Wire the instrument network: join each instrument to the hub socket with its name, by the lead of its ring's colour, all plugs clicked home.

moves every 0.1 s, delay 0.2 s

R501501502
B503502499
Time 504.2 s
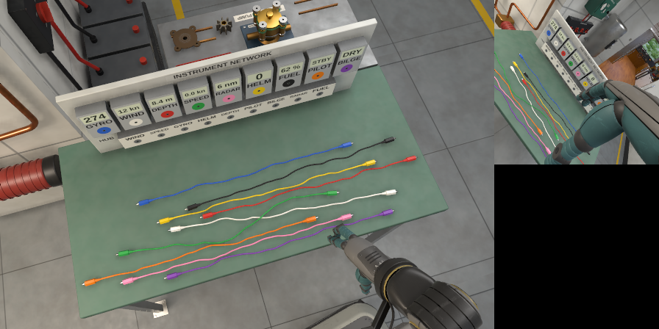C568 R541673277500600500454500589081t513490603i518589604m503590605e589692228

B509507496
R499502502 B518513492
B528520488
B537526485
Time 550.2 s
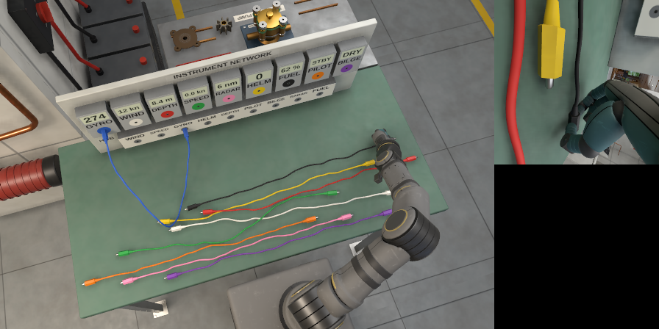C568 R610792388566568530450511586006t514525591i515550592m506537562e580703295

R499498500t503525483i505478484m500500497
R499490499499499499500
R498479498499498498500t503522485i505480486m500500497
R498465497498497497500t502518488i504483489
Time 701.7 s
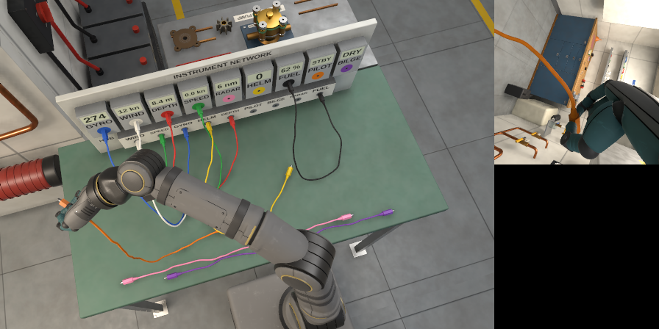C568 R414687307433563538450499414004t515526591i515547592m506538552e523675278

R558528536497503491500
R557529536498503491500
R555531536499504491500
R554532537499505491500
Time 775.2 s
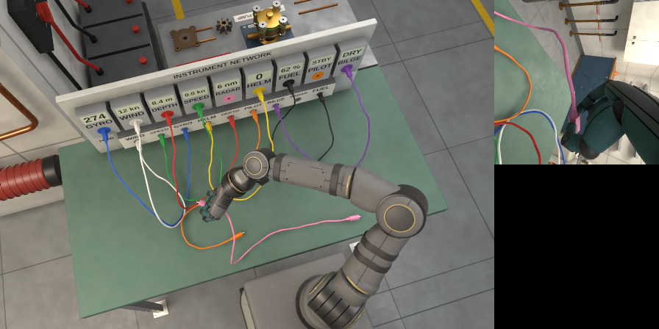C568 R472748325436572528468508406004t515526591i515547592m506538552e575692303

R552497544499518500500i500490494
R551499545499517500500t502511495e517502481
R551500545499518501500t502509496i498492495e514502485
R550502546499518501500i496492495
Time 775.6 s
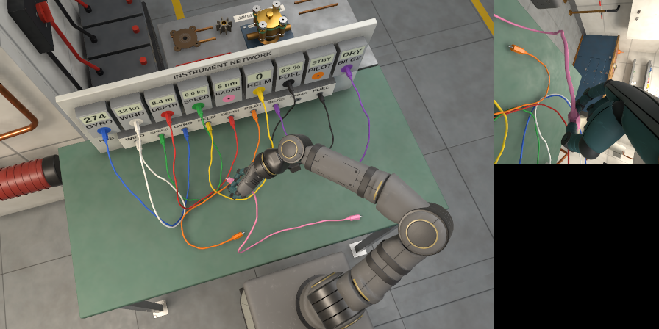C568 R490746340443572539450508414003t514526591i519547592m506538552e585693295

R549504547499519501500t503506497i496494496
R548508548500519501500t502505498i498495497m500500501
R546511548499519501500t502505498
R544515549499518501500i500496498
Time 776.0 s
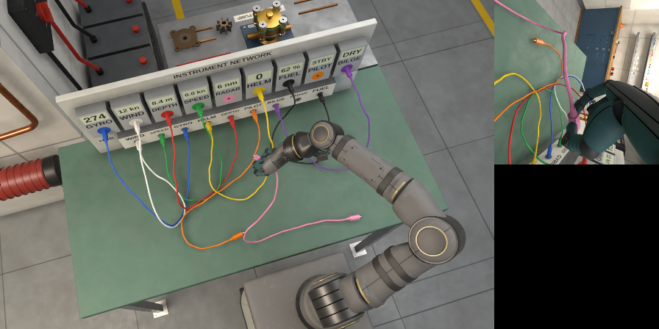C568 R507746356451572549433506426003t514526591i518547592m506538552e589694291

R541519550499518501500m500500501
R538525550499518501500t500507497i501494497
R535531550499519501500t500509496i501493496
R529537549499518501500t501510495i502492495m500500499
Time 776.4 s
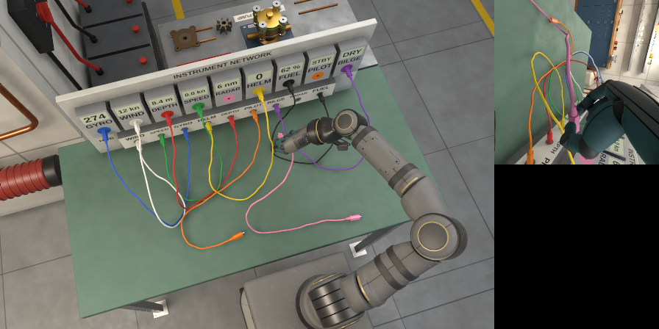C568 R522750372461572558419504441004t516526591i516547592m506537553e592698293

R524542547499518501500t501511495i502491495
R518544542499516501500t501512494i502490494
R512541535499513501500t502513494i501488493
R507534526500510501500
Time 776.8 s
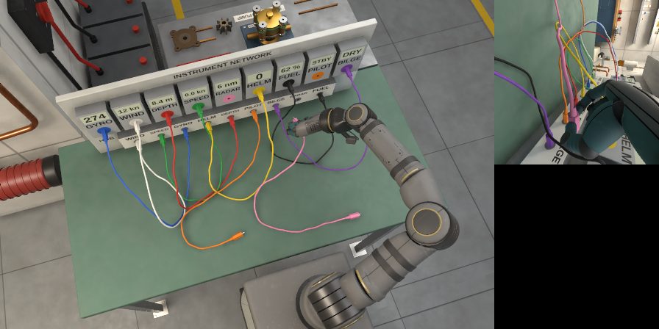C568 R533761389473572563409501459004t515526591i517547592m506537553e592706300

R503525518500507500500
R501516510i502489493
R500508505500502500500t500509496i502493496
Rt500506497i501495497
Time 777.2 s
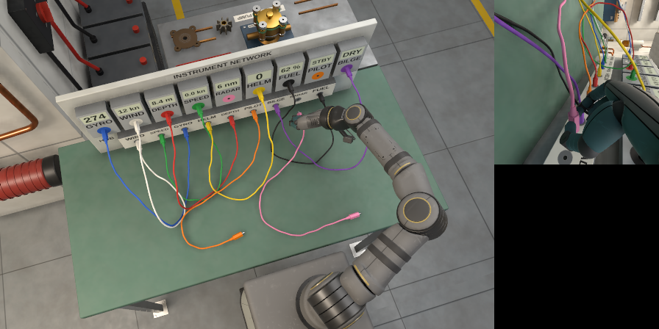C568 R537773399480573566404500471004t516526591i515547592m506537553e591713307

hold
Rm500500501
hold
R500501501t500507497
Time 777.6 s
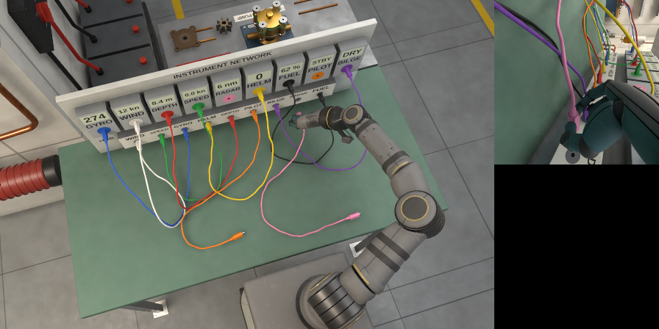C568 R537775400481573566404500473004t516526591i516547592m506537553e591714307

R502500506500498500500i501494497
R504500511500497500500m500500499
R505501516500495500500
R503501518500495500500
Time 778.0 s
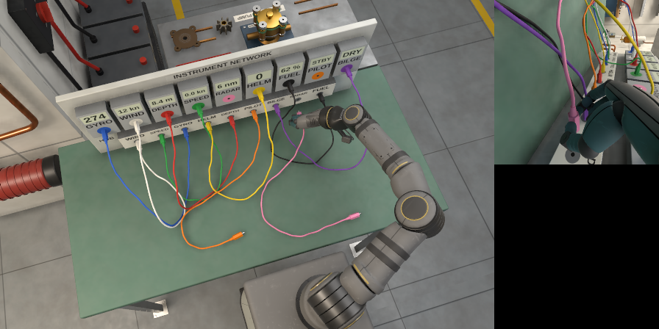C568 R537775401481573566404500473004t515526591i516547592m506537553e591715308

R502501518500495500500
R500501515500496500500
R500501510
hold
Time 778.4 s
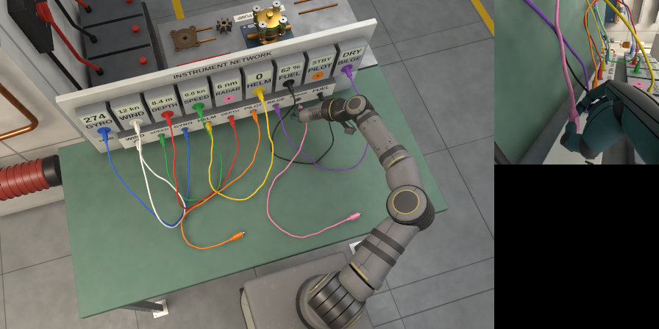C568 R538775406477573565406500467004t515526591i516547592m506537553e588719313

hold
R500500500
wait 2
R500501501
R499502503
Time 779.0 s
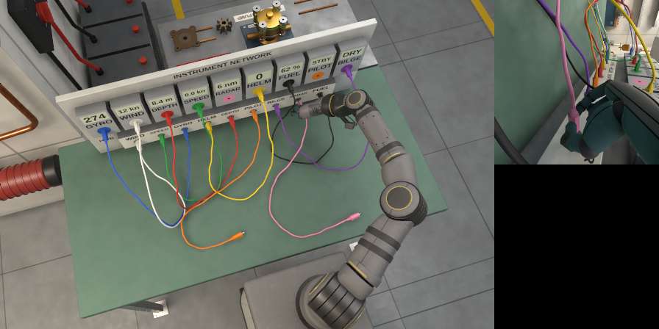C568 R538774409476573564406500465004t515526591i516547592m506537552e586721315

R499502505
R499501506
R499501505
R498501504
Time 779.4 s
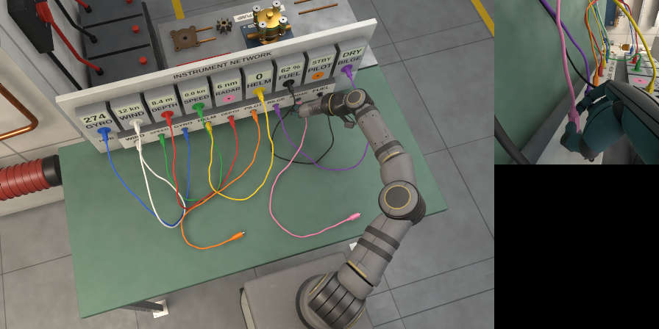C568 R538775410476573564406500465004t515526591i516547592m506537552e585721316

hold
Rt501509496i501492496
Rt501510495i501491495
Rt501512494i502489494
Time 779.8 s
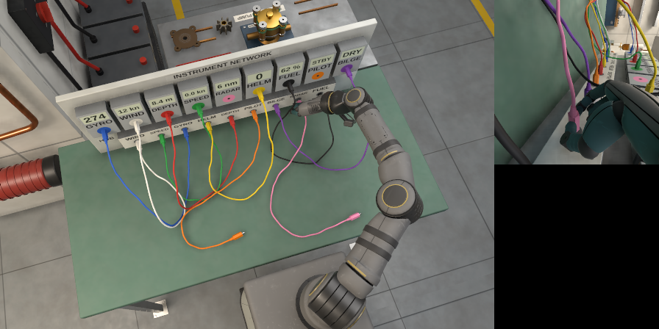C568 R538775411476573564406500465004t516526591i516547592m506537552e584722317

Rt501513494i502488493
Rt501515493i503487492
R501501503t502521487i505481486m500500501
R501501506t503526482i506477481
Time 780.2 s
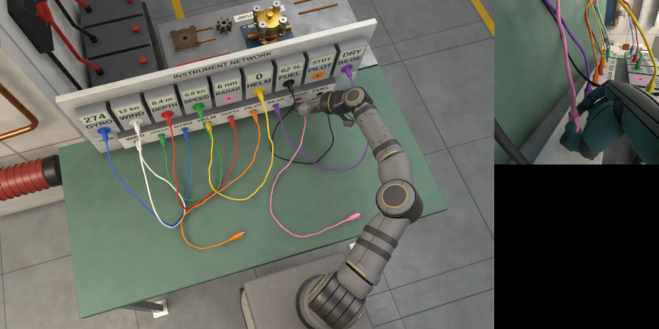C568 R538775411476573564406500465004t516526591i515547592m506537552e584722317

R501501508i506477480
R499501509t503527481i506476480
R499502510m500500499
R500502511
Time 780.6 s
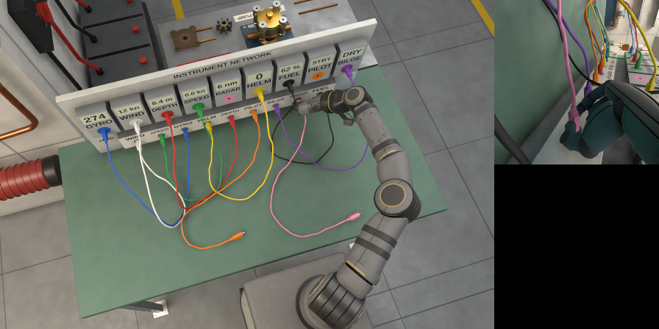C568 R537775412476573564406500465003t516527591i516547592m506537553e583722317

R501502511
R501502511
hold
hold
